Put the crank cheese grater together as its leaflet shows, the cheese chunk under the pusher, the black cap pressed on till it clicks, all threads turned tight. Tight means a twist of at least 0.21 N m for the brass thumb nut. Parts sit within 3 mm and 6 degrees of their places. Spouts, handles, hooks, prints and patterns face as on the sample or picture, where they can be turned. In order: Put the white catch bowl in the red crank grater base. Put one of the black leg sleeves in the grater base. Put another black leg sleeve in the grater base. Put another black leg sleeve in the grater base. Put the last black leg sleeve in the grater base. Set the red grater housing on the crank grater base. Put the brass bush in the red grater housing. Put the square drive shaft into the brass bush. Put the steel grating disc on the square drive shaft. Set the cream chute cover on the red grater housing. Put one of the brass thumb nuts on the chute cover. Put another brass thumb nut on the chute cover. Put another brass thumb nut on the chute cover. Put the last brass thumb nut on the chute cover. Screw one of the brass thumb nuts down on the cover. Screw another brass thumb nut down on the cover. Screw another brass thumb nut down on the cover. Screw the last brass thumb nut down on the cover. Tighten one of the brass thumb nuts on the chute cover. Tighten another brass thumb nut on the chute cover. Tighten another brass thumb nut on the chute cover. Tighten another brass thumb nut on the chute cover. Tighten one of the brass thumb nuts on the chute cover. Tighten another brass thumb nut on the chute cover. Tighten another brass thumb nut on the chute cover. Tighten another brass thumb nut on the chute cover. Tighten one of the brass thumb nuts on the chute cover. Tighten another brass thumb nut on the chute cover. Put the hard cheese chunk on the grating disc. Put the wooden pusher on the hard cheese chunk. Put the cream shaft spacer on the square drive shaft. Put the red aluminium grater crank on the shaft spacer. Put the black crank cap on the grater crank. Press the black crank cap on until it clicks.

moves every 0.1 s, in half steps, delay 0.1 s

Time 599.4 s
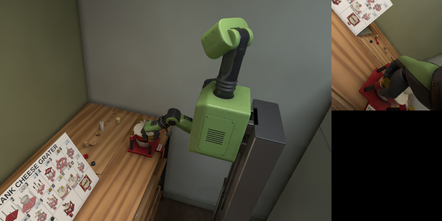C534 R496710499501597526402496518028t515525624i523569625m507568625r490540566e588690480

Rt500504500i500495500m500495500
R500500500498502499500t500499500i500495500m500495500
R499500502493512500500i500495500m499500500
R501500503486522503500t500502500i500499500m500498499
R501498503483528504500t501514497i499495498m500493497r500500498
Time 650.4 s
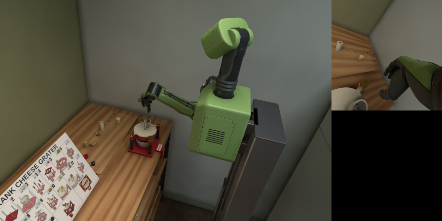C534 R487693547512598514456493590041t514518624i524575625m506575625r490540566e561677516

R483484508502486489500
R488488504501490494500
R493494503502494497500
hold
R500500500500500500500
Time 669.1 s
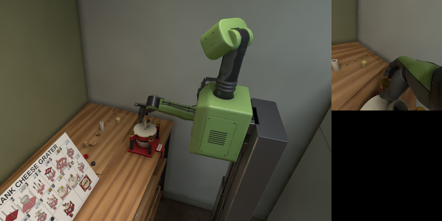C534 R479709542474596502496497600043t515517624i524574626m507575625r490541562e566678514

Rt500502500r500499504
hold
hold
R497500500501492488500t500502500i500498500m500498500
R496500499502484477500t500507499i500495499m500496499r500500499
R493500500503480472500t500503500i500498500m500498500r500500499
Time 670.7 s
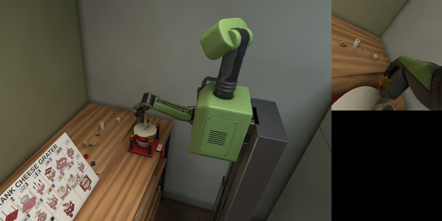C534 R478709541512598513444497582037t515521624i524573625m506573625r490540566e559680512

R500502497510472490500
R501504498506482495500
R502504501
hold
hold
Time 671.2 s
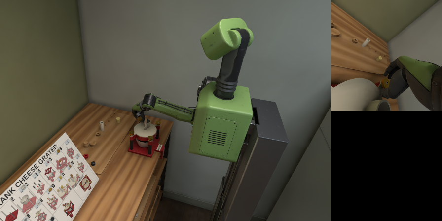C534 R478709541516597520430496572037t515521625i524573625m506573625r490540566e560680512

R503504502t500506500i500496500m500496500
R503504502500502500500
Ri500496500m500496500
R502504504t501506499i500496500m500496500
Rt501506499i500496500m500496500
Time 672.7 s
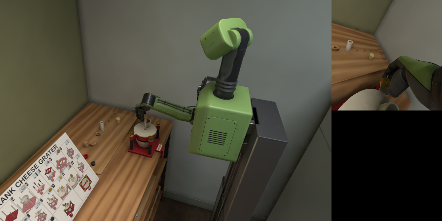C534 R479710542503600505464497593018t506530623i524564625m506564624r490540561e559680512

R500496500495528521500t517530488i497485494m499489496r500501497
R500496500495528524500
R500498500497526525500t520529489i497484494r500501498
R498498499496522527500
R498498499497520528500t523528489i497483494r500501498
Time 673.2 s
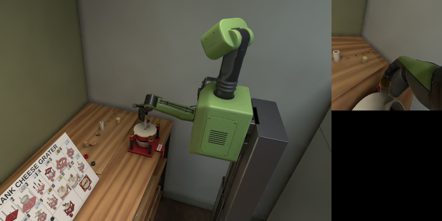C534 R480710542482598502490497599014t503534622i524564625m505562624r490542557e564679513

R496498499498512520500
Rt525526489i497480492r500501499
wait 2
Rt512513497i498489497m500496499
Rt499500500i499500500m500501500
Rt500498500i499502500m500502500
Rt501497500i499503500m500502500
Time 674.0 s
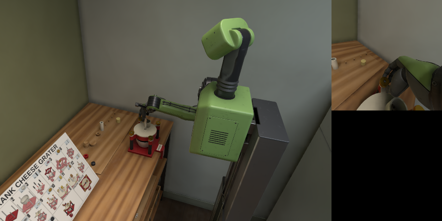C534 R480710542475597502496497600014t502535621i524566626m505562624r490543556e566678514

Rt502496500i500504500m500503500
Rt506489502i500507500m501509501r500499503
R496498499500500500500t512484503i500507500m501513501r500498506
R497498498t515482504i500504500m501510501r500497506
Rt517481504m501504500r500499506
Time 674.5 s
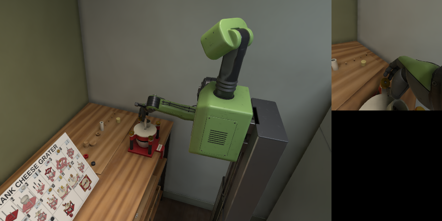C534 R479710542474597502496497600034t506525622i524575626m505574625r490541560e566678514

Rt508494501m501500500r500500504
Rt502502500r500500503
Rt499505500r500500502
hold
hold
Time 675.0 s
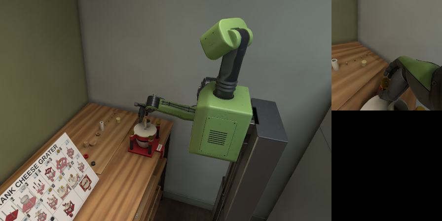C534 R479710542474597502496497600043t516517624i524575626m506575625r490540565e566678514

hold
R497502500501492488500t500502500i500497499
R496502502502484477500t500509499i499493499m500496499r500500499
R494502501504480474500t500517497i499490498m500492498r500500497
R494502501503476475500t501521495i499490498m499490497
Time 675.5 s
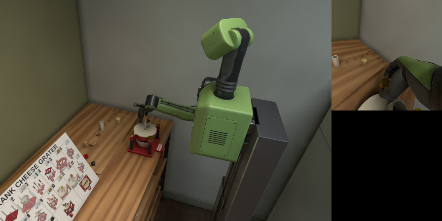C534 R479710542484599502489497599033t516523624i523570625m506573624r490540565e562679513

R494500501505474476500t499494501i500504500m500502501r500500501
R498498503505472479500t499491502i501508502
R498500503506472482500t498490502i501508502
R498502499507472483500t498492501i500503501r500500501
R500502497507470483500
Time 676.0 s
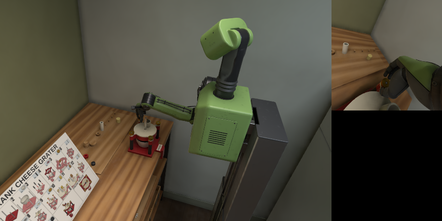C534 R478710542503600505464497593036t517523624i524573626m506573625r490540566e558680512

R501504496509470484500i500499499
R502504497508470486500t497492500
R502504497508470486500t497492501
R502504497509468487500
R502504494511470488500t498492501
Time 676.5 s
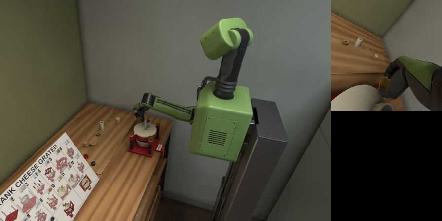C534 R478710542514598515440497580036t514522624i524572625m506573625r490540566e559680512

R503504495506482492500
R504504498t500492500
hold
Rt502493501
Rt503500501i500497500m500497500
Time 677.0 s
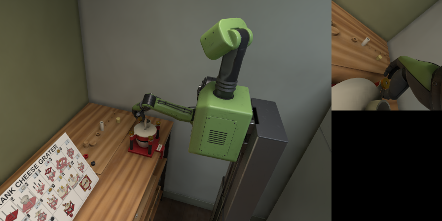C534 R478710542517596520431497572038t512520624i524572625m506573625r490540566e560680512

R502500497t503503500i500496500m500496500
Rt503505500m500496500
R500500497t503505500i500496500m500496500
Ri500496500m500496500
Rt501503500m500496500
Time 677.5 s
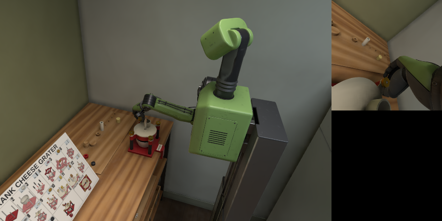C534 R478710541517597520431497572026t515526624i524567625m506567625r490540566e560680511

R500498500500502503500t500504500i500496500m500501500
R502498501495512507500i500496500m500501500
R502500501493524510500t501501500i500501500m500499500
R500500503491530513500t502511497i499496498m500493498r500500499
R500498503491530513500t505523493i498490497m499488496r500500497
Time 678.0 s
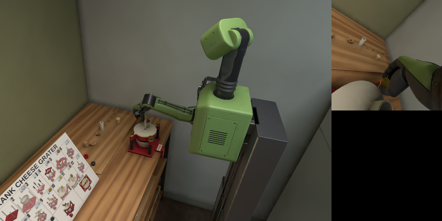C534 R479710541513598515440496580024t512527624i524565625m506568625r490540566e560680512

R500498503491530513500t508531488i497485495m499485494
R500498503492530514500t510530488r500500497
R502496501493530517500t513531488i497485495m500486495r500500497
R503496502494530518500i497484495
R502496501493530520500t517530489r500500497
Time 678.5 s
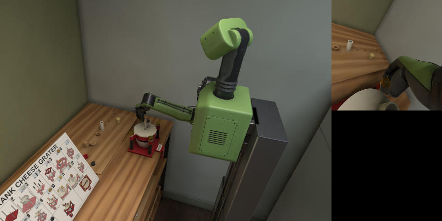C534 R479710542501600504467496594018t506530623i524564625m506563625r490540561e559680512

R500496500495530521500
R500496500495528521500t519529488r500501497
R500498500495526524500
R498498499497524528500t522528488i497483493m499487494r500501498
R500498497497520528500t524528489r500501499
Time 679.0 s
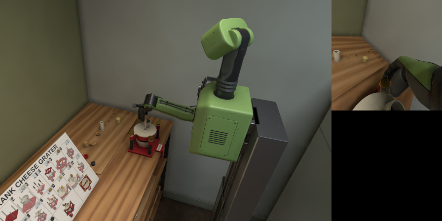C534 R480710542482598502491497600015t502534621i524564625m507563625r490541557e563679513

R497498498498512520500t526527489i497482493r500501499
hold
Rt526525490i497480492r500501499
hold
Rt516520493i496484494m499491496
Rt507506499i498494499m500497499
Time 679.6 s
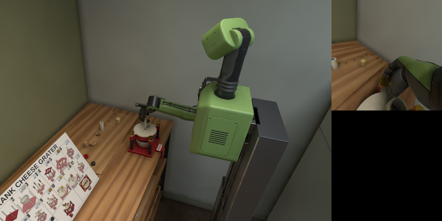C534 R480710542475597502496497600012t504536621i526565626m506561624r490543556e566678513

Rt500499500i499501500m500501500r500499501
Rt501497500i500502500m501502500
R493498500t501496500i500503499m501503500
Rt502495501i500504500m501504500
R496498499t508485503i500509500m500511500r500499504
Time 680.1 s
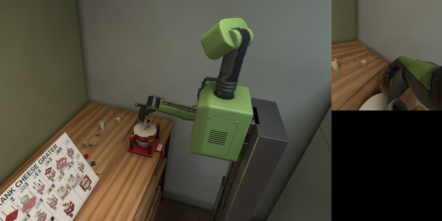C534 R479710542474597502496497600019t499534620i525569625m506567624r490542557e566678514

Rt514482504i499506500m500512501r500499505
Rt516480504m500506501r500498506
Rt514487502r500499505
Rt511493501m500498500r500500504
R502500501500500500500t503501501
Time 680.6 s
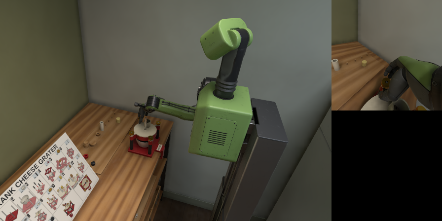C534 R479710542474596502496497600048t519512624i524575625m506575625r490540565e566678514

Rt496506500
Rr500500501
Rt496505499
R500500500500498497500t498504500i500498500m500498500
R497500500501492488500t499504500
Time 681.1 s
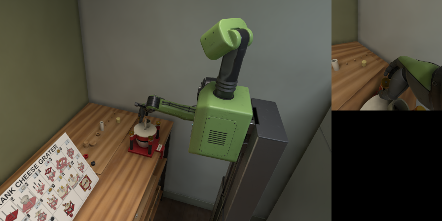C534 R479709542474597502496497600041t515519624i524574625m506575625r490540566e566678514

R496500499502486477500t500512498i499494499m500494499r500500498
R496500499504480474500t501520495i499490498m500490497r500500497
R494500501505476476500t500498500i500501500m500501500r500500501
R496498499505474479500r500500502
R497500500505472479500t499491502m500506502
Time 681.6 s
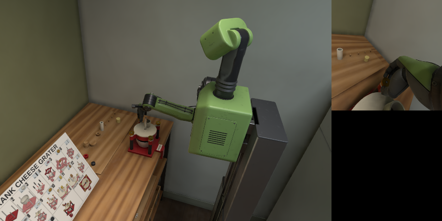C534 R479710541494600502477496597032t515524624i523571625m506571624r490540566e560680512

R497500500507472480500t500496501m500502501
R497500498506472482500
R498502496507472483500
R498502496508470486500t499500500
R500502497509470487500
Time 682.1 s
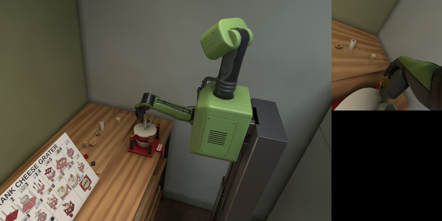C534 R478709541508599508454497589037t516521624i524573625m506573625r490540566e558680512

R501502498509470487500
R501504498509470487500
R500504497508472489500t499499500
R500504500506482492500
hold
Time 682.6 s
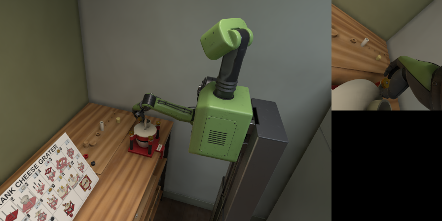C534 R478709541516597520431497572037t515521624i524573625m506573625r490540566e560680511

R502502501t499499500
R502502501
Rt500503500i500497500m500496500
Rt500504500i500496500m500495500
R502502501500500503500i500496500m500495500
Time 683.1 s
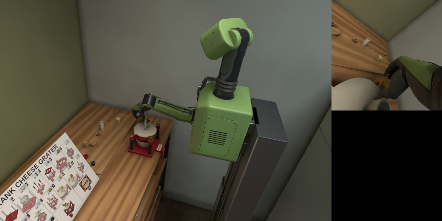C534 R478710541517597520431497572035t514521624i524571625m506571625r490540566e560680511

Rt501504500i500496500m500495500
R500502503t501504500i500496500m500495500
Rt501505500i500496500m500500499
R500502503500502500500t501505500i500496500
R502502504497514505500t501505500i500496500
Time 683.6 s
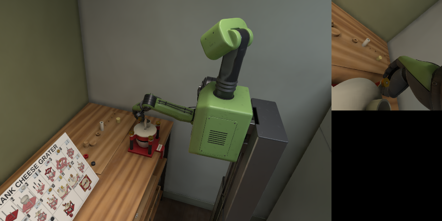C534 R478710541516597520431497572025t514527624i524565625m506568625r490540566e560680512

R502498504492524511500t501505500i500501500
R500498503491530513500t502507498i499498499m500497499r500500499
R500498503491532513500t505518494i498491497m500492497r500500497
R500498503491532516500t507529489i498485495m499487495
R500496503491530516500t510530488i497483494m499487495r500500497
